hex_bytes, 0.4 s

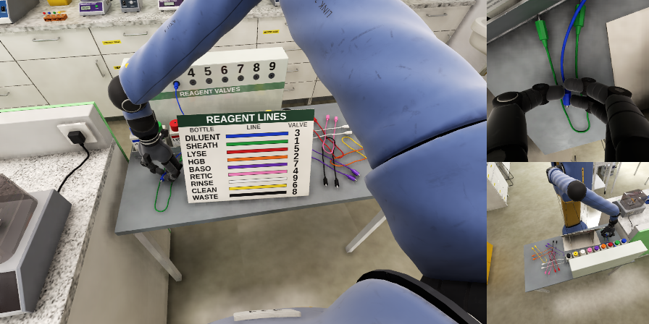R -285 682 508, 0 100 0, 95 0 -30, 3, tips 0 -17 158, 15 3 159, -15 15 159. Base. Camera 1508, 0 77 64, 100 0 0

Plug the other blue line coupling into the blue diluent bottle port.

8097FC7EE800800800FFF80081A7FA8007ED7F88007EA7F9800800800
